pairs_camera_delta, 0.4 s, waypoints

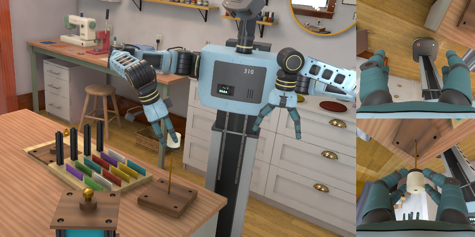R -32 59 1162, 36 84 41, -19 -37 91, 26, tips 19 -22 131, 19 21 131, -19 24 132, -19 -24 132. L 311 33 1182, -8 93 37, -96 -18 24, 112, tips 19 66 131, 19 -66 131, -19 -66 131, -19 66 131. Base. Camera 712, 8 -93 -36

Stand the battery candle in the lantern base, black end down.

R: position x=-2 y=+9 z=+4 rotation rx=+0.0 ry=+0.4 rz=+0.2 grip=+1 thumb thumb_x=+0 thumb_y=-1 thumb_z=+0 index index_x=+0 index_y=+1 index_z=+0 middle middle_x=+0 middle_y=-34 middle_z=-15 ring ring_x=+0 ring_y=+33 ring_z=-14 | L: position x=+0 y=+0 z=+0 rotation rx=-0.1 ry=+0.0 rz=+0.0 | base forward=+0 left=+0 turn_left=+0.0
